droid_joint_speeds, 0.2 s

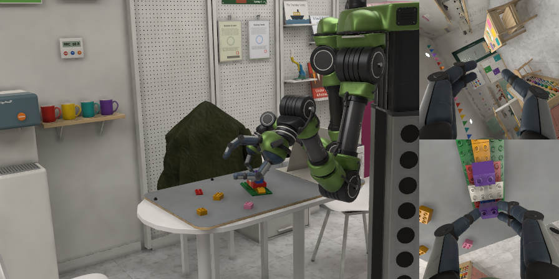R joints 33 -14 129 27 -87 140, 366 -351 838, -5 1 -100, -97 -22 5, 26, tips 0 -22 145, 12 21 146, -12 22 146. L joints 46 12 135 0 -107 -45, 491 550 1112, 91 28 -29, -39 38 -84, 43, tips 0 30 145, 12 -29 146, -12 -29 146. Torso joints 589. Base. Camera 512 1730 1422, 3 -98 -20, -100 -2 -4

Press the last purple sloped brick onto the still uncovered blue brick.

[-0.01, -0.02, -0.05, -0.01, 0.07, -0.01, 0.91, 0.000, 0.000, 0.000, 0.000, 0.000, 0.000, 0.000, 0.000, 0.000, 0.00, 0.00, 0.00, 0.00, 0.00, 0.00, 0.66, 0.000, 0.000, 0.000, 0.000, 0.000, 0.000, 0.000, 0.000, 0.000, 0.000, 0.000, 0.000, 0.00]
